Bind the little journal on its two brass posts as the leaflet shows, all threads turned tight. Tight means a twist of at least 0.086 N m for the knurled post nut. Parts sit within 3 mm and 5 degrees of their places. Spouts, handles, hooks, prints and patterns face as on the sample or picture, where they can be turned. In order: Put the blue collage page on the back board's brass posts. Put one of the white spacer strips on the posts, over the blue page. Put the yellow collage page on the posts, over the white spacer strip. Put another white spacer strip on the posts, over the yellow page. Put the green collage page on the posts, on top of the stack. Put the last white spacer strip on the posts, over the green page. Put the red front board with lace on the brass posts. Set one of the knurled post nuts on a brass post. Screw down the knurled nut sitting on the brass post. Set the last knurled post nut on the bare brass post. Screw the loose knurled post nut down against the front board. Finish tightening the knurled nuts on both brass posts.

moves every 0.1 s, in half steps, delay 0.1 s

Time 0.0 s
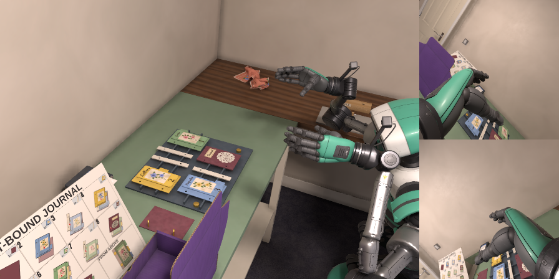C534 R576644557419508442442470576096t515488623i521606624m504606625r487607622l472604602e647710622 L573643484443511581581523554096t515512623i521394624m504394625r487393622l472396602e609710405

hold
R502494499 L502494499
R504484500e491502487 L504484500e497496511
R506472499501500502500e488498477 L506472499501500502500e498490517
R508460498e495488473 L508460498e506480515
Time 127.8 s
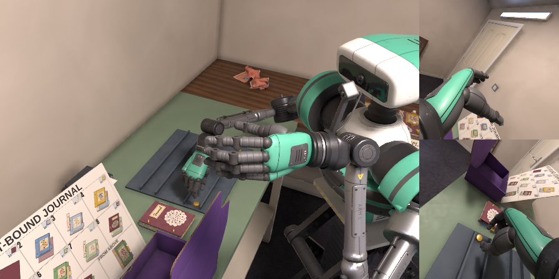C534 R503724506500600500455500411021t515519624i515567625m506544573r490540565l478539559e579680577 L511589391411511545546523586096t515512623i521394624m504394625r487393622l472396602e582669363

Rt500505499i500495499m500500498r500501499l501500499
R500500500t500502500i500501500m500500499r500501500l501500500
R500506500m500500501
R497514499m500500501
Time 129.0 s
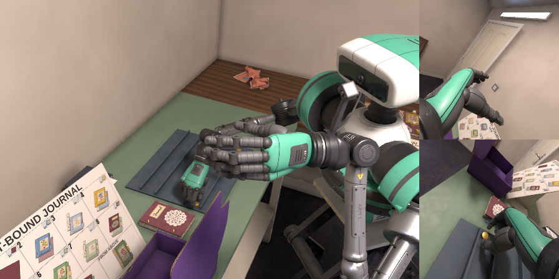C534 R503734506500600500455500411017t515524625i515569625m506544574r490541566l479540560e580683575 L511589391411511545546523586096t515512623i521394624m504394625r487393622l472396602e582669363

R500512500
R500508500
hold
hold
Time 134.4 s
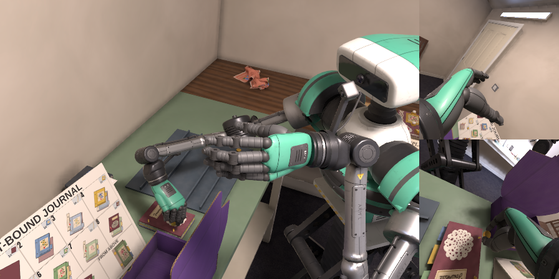C534 R486723472500600500574500433006t516532624i515562626m507544566r490542559l479541553e534677530 L511589391411511545546523586096t515512623i521394624m504394625r487393622l472396602e582669363

R500504500
R500508500
R501510502
R501510502
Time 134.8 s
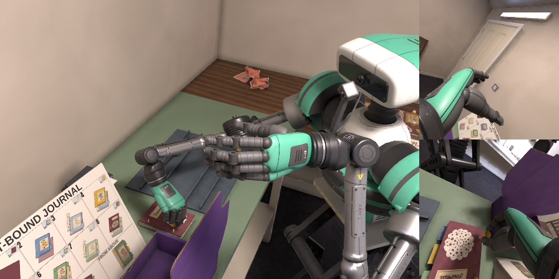C534 R486724472500600500574500433006t516532624i515562626m507544566r490542559l479541553e534677530 L511589391411511545546523586096t515512623i521394624m504394625r487393622l472396602e582669363

R501510502
R501510502
R501510502
R501510502
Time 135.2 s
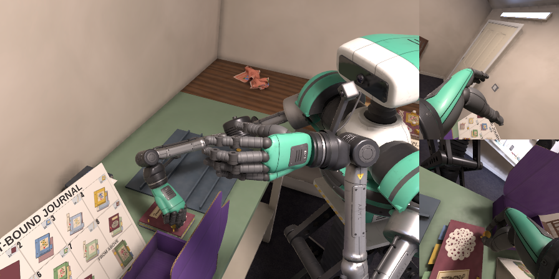C534 R486726472500600500574500433006t516532624i515562626m507544566r490542559l479541553e534678530 L511589391411511545546523586096t515512623i521394624m504394625r487393622l472396602e582669363

R501508502
R500508500
R500508500
R500508500
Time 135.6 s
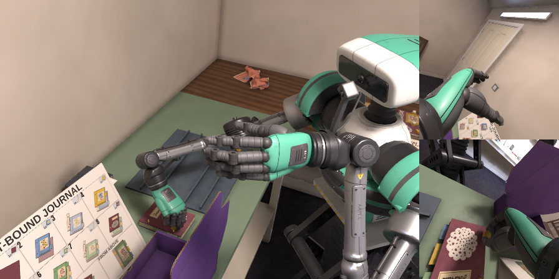C534 R486728472500600500574500433006t516532624i515562626m507544566r490542559l479541553e535678530 L511589391411511545546523586096t515512623i521394624m504394625r487393622l472396602e582669363

R500506500
R500506500
R500506500
R500506500
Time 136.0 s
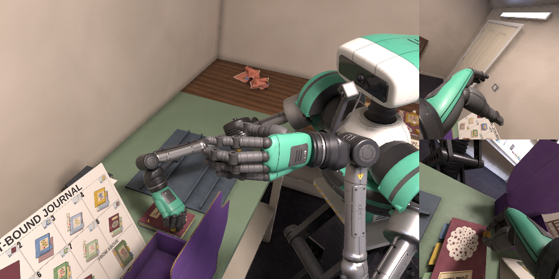C534 R486730473500600500574500433006t516532624i515562626m507544566r490542559l479541553e535678530 L511589391411511545546523586096t515512623i521394624m504394625r487393622l472396602e582669363

R500504500
hold
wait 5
R500496500
hold
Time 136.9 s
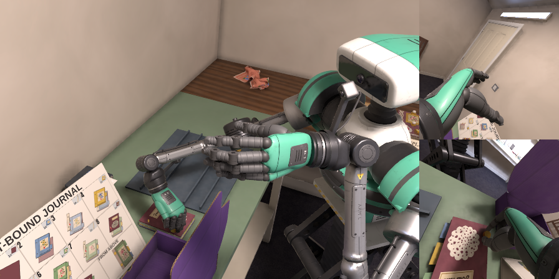C534 R486731473500600500574500433006t516532625i515562626m507544566r490542559l479541553e535679529 L511589391411511545546523586096t515512623i521394624m504394625r487393622l472396602e582669363

hold
hold
R500500500500504500500
R500502500500510500500
R498502501500526500500
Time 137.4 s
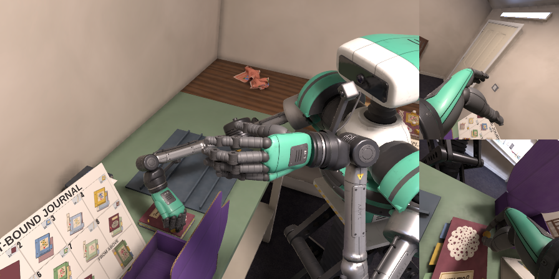C534 R486731472500600500573500431006t516532625i515562626m507544566r490542559l479541553e535679529 L511589391411511545546523586096t515512623i521394624m504394625r487393622l472396602e582669363

R497502504500546500500
R499502507500572500500
R499502507500594500500t500505498i501494498l500500501
R499500507500604500500t500506498i501492498
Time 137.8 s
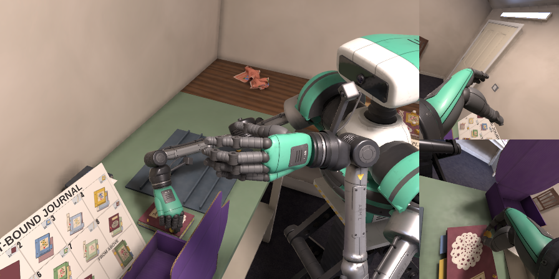C534 R485731473500600500541500409005t516533624i515562626m507544566r490542559l479541553e540683537 L511589391411511545546523586096t515512623i521394624m504394625r487393622l472396602e582669363

R503500505500606500500t500506498i501492497m500500499r499500499l500500499
R504500503500606500500t500506498i501492497m500501498r499500498l500501498
R504500498500608500500t500506498i501493498r500501497
R504500498500608500500t500505499i501495499m500501498r500501498
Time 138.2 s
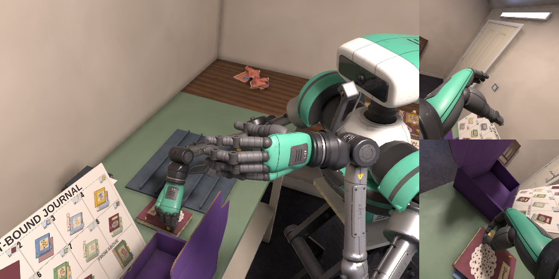C534 R486731474500600501466501406000t516539622i517555623m507545565r490542558l478541552e553689550 L511589391411511545546523586096t515512623i521394624m504394625r487393622l472396602e582669363

R504502498500606500500l500500499e547540487
R501502497498588501500t500504499i500497499r500500499l500500499
R501500497501548502500i500496499
Rt499496502i499505502m499498511r500497510l501498508
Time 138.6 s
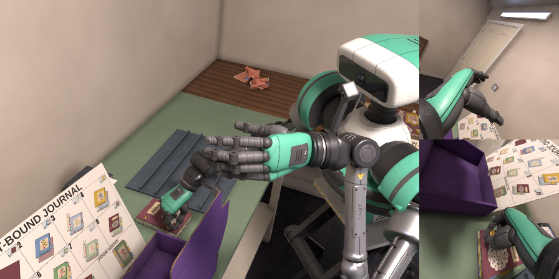C534 R486731473500600499415500447000t516541622i517553623m507545563r490543556l478541551e562696549 L511589391411511545546523586096t515512623i521394624m504394625r487393622l472396602e582669363

Rt499498502i499503502
R500500500500500500500i500502502
Rt500502501i500499501
Rt500503501i500498501l500500501
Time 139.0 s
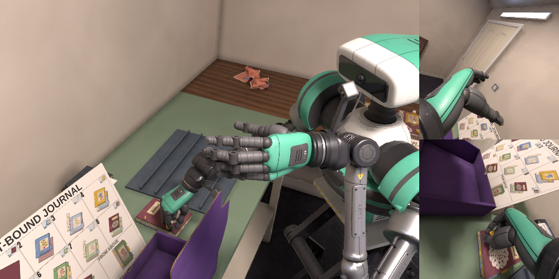C534 R486731473500600500414500449000t515539624i516555625m506543574r490540566l479539559e562697548 L511589391411511545546523586096t515512623i521394624m504394625r487393622l472396602e582669363

R500496500t500492500i498508500
R500490500500498500500t500486500i498514500
R498484501500486500500i498516499
R497484504500466500500t500492500i499513499
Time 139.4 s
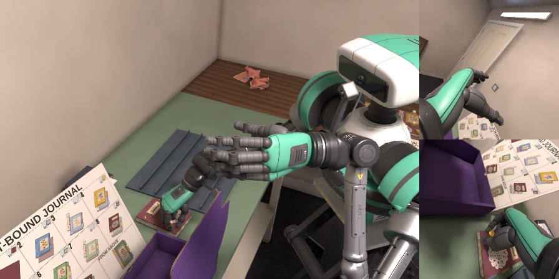C534 R486730473500600500415500448007t515531625i515563625m506543574r490540566l479539560e562697548 L511589391411511545546523586096t515512623i521394624m504394625r487393622l472396602e582669363

R495488503500446500500i500505500
R493494504500428500500i500500501
R493498504499418498500i500497501
R493498504499414498500
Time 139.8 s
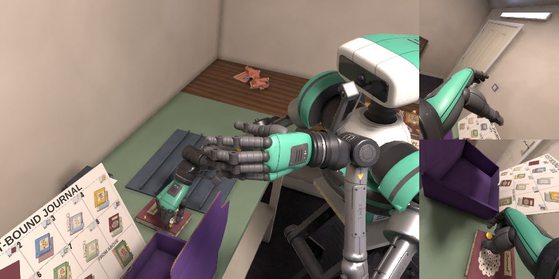C534 R485728474499600501444500417016t515526624i515571626m506543574r490540566l479539560e557692552 L511589391411511545546523586096t515512623i521394624m504394625r487393622l472396602e582669363

R493498504497414499500
R494498501497414499500
R494498501500414500500
R494498501500414500500
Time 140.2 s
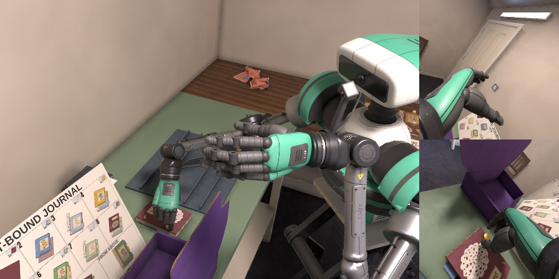C534 R484728474500600500502500400015t515525624i515569626m506543574r490540566l479539560e548686549 L511589391411511544546523586096t515512623i521394624m504394625r487393622l472396602e582669363

R493498504500414500500
R493498504500414500500
R495502503500426500500
R496506502500444500500
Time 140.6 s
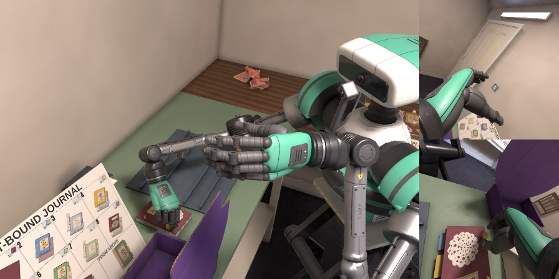C534 R482728475500600500559500419015t515525624i515569626m506543574r490540566l479539560e537679536 L511589391411511544546523586096t515512623i521394624m504394625r487393622l472396602e582669363

R498510501500466500500
R500510500
R500510500
R499506503501500502500
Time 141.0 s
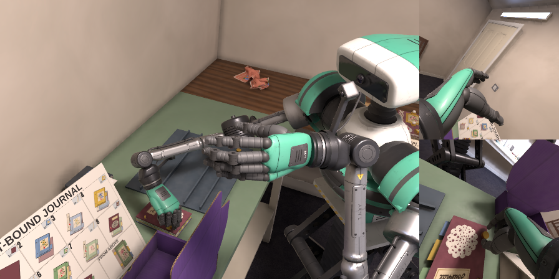C534 R482730475501600500574499433015t515525624i515569626m506543574r490540566l479539560e533676528 L511589391411511545546523586096t515512623i521394624m504394625r487393622l472396602e582669363

hold
R500498500
hold
R500500500t500505500i500494500
R500502500
Rt500505500i500493500
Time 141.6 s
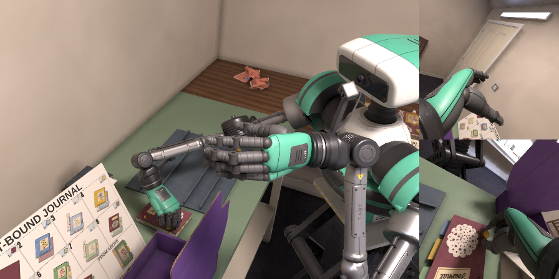C534 R482730475500600500574500433014t515526625i515568626m506543574r490540566l479539560e533676528 L511589391411511545546523586096t515512623i521394624m504394625r487393622l472396602e582669363

R500500500500502500500t500505500i500493500
Rt500505500i500497500
R500500500500502500500t500502499i501495498
R500500500500502500500t501507498i502490497m500500499r500500498l500500499
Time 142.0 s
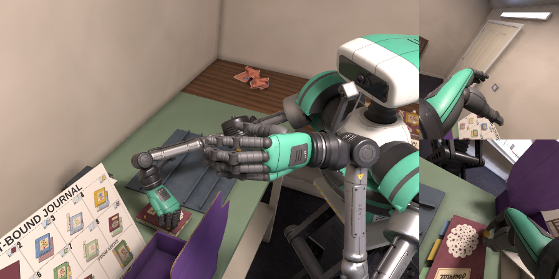C534 R482730475500600500574500433007t515531625i515562627m506543574r490540566l479539560e533676528 L511589391411511545546523586096t515512623i521394624m504394625r487393622l472396602e582669363

R500502500500504500500t501511496i502486495m500500497r500500497l501500497
R499502503500516500500t501513496i502486496
R499502503500536500500m500500497r500500497l501501497
R498502505500560500500t502513496m500500497r500500497l501500498
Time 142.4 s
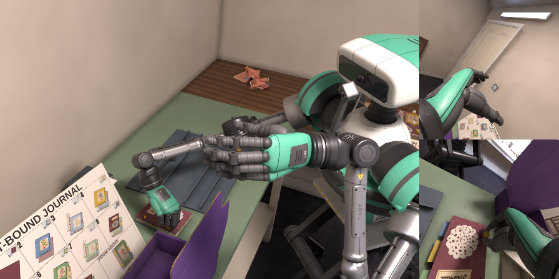C534 R482731475500600500570500429006t515531624i515561626m506544572r490540564l479539557e534677529 L511589391411511545546523586096t515512623i521394624m504394625r487393622l472396602e582669363

R499504507500586500500m500500497l500500498
R501504506500602500500i502486495m500500497r500500497l500500498
R504502503500608500500
R504502500500608500500t503512497m500500497r500501497l500501498
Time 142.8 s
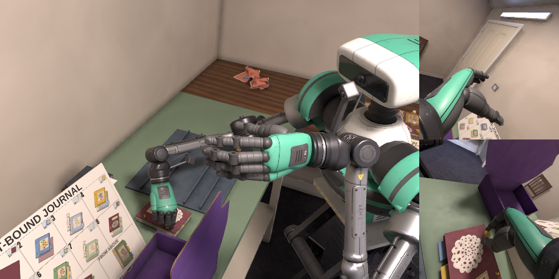C534 R481731476500600501522501402005t514532624i516561626m506544569r490540561l479540555e543684542 L511589391411511545546523586096t515512623i521394624m504394625r487393622l472396602e582669363

R506504499500608500500
R505504497500608500500m500500497r500501498l500501498
R504504495498608501500e548536502
R503504494500610500500m500501497r500501498
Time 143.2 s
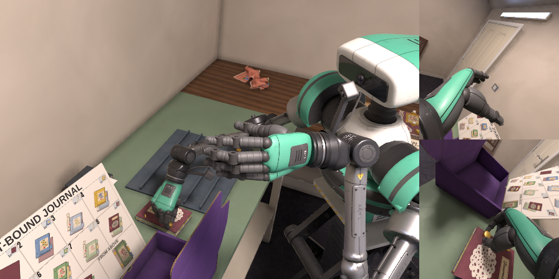C534 R482731476501600501448501415006t514531624i516560625m506544566r490541558l479541552e554689553 L511589391411511545546523586096t515512623i521394624m504394625r487393622l472396602e582669363

R501504493500610500500
R499504494501598502500
R497504495501578502500i502488496r499502499l500501499
R497504495503550501500
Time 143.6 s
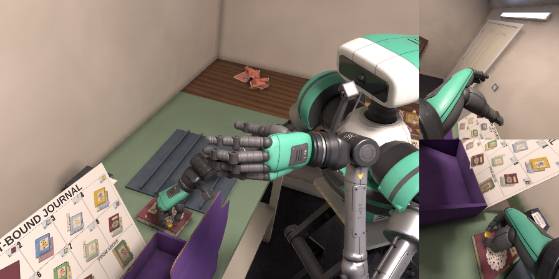C534 R482731475500600499406500466006t514531624i516560625m506545563r490541556l478541552e561698545 L511589391411511545546523586096t515512623i521394624m504394625r487393622l472396602e582669363

R498502496502524499500
hold
hold
hold
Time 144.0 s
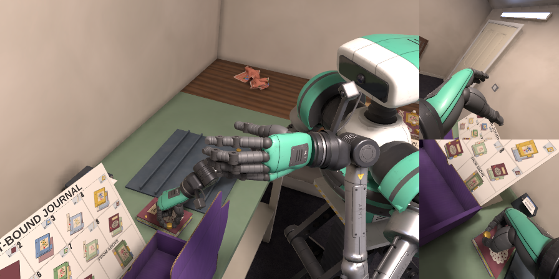C534 R481731474500600500400500496006t514531624i516560625m506545563r490543556l478542551e562700539 L511589391411511545546523586096t515512623i521394624m504394625r487393622l472396602e582669363

R499502498500498500500t502507498i501494498
R499502498500496500500t499500500i500499500
R500498500502494499500t500499500i500501500
R503494501502488499500t500499500i500502500
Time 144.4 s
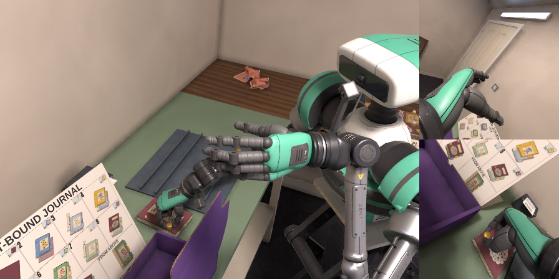C534 R481731474500600500400500494008t514529625i516560626m506545563r490543556l478542551e561700539 L511589391411511545546523586096t515512623i521394624m504394625r487393622l472396602e582669363

R504494503500472500500t501498500i500502500
R505496504500454500500t500497500i499502500
R505498506500428500500t500495500i499507500m500499504r500498504l500498503
R504498507500406500500t500496500i499508500r500499504l500499503
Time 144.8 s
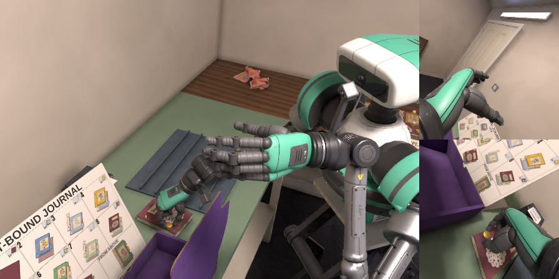C534 R482730475500600501405500470012t514527625i515564626m506545563r490543556l478542551e561698543 L511589391411511545546523586096t515512623i521394624m504394625r487393622l472396602e582669363

R500498509499394498500i500507499m500499508r500498507l501498506
R498498505497392499500i500502500m500500505l501500504
R496498505497392499500i500499500m500501504r500500504l500500503
R496496502497392499500m500500502r500500502l500500502
